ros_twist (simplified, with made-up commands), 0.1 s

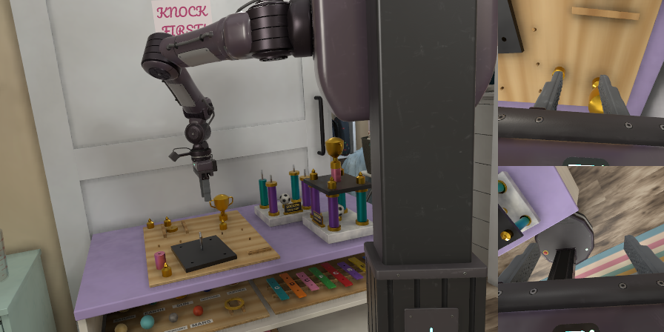R 407 -176 336, 0 0 -100, 0 -100 0, 110. L 457 502 117, 0 0 -100, 92 40 0, 46. Base. Camera -740 181 459, 97 14 -21, 12 -99 -9

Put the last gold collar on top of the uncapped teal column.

right_twist: {linear: {x: 0.000, y: 0.000, z: 0.000}, angular: {x: 0.00, y: 0.00, z: 0.00}}
right_gripper: {position: 0.110}
left_twist: {linear: {x: -0.034, y: 0.206, z: -0.070}, angular: {x: 0.00, y: 0.00, z: 0.00}}
left_gripper: {position: 0.046}
cmd_vel: {linear: {x: 0.000, y: 0.000}, angular: {z: 0.00}}
